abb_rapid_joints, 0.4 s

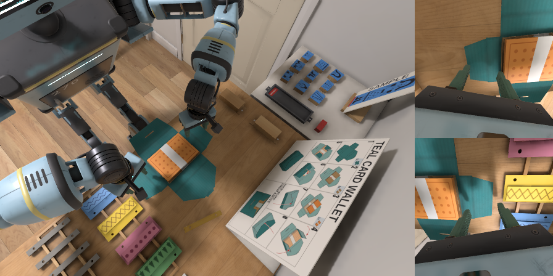R joints 136 30 -104 108 -84 74 63, 487 -88 827, 4 9 -100, 23 -97 -8, 60. L joints 142 40 -114 111 100 -73 50, 489 177 820, 0 -3 -100, -29 -96 3, 61. Torso joints 299. Base. Camera 716 -82 1510, -23 35 -91, 72 68 8
T_ROB_R: MoveAbsJ [135.8,30.2,-104.1,108.5,-83.7,73.6,63.4], vmax, fine, tool0;
T_ROB_R: g_MoveTo 60.3;
T_ROB_L: MoveAbsJ [142.0,39.8,-113.6,110.8,99.9,-72.9,49.6], vmax, fine, tool0;
T_ROB_L: g_MoveTo 60.6;
Set_torso [298.7];
Set_base [0.0,0.0,0.0];

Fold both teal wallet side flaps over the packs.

T_ROB_R: MoveAbsJ [134.0,26.9,-106.7,106.0,-84.4,73.7,76.6], vmax, fine, tool0;
T_ROB_L: MoveAbsJ [140.8,43.6,-116.1,112.5,97.2,-70.1,65.3], vmax, fine, tool0;
Set_base [0.0,0.1,0.0];
